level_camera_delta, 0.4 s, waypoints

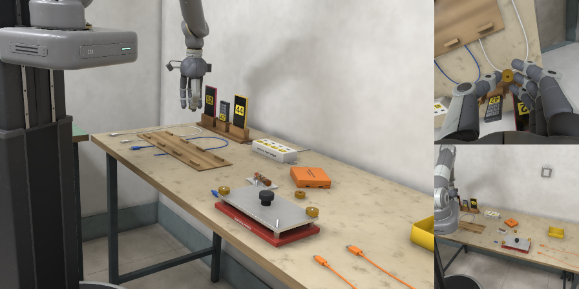R -73 352 1638, 0 100 1, -22 -1 98, 23, tips 0 -22 175, 30 18 177, 0 24 178, -30 17 177. Base. Camera 458, 2 30 96, 100 -5 0

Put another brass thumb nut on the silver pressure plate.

R519413443499489500485t500505499i500500500m500493498r500500500 B500500500
